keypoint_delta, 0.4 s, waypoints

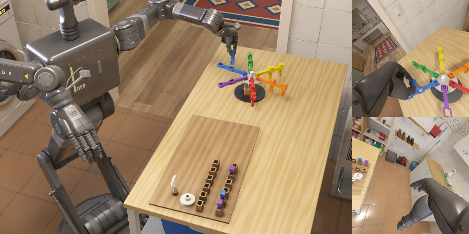R -291 973 1074, 0 100 0, 68 0 -73, 96, tips 15 -12 123, 21 106 124, 4 106 125, -13 107 122, -28 104 102. L 209 1161 1872, 12 99 -8, -54 0 -84, 4, tips 15 -35 124, 16 -62 125, 7 -45 62, -10 -43 56, -22 -42 51. Base. Camera 1352, -2 63 78, 100 3 0

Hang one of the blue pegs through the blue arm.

R500500500 L494517504508498500503498492t501488496i502511497m500500500r500500500l500500500 B500500500
